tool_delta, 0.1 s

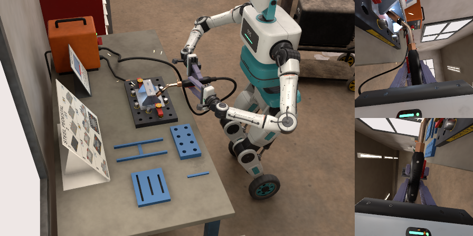R 136 1197 1630, 26 1 -97, 0 100 1, 36. L 89 1200 1625, -54 0 84, 0 -100 0, 42. Base. Camera 1308, 1 66 75, 100 -2 0

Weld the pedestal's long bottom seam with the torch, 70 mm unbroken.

R499498503501501501465 L501500498500500500478 B500500500
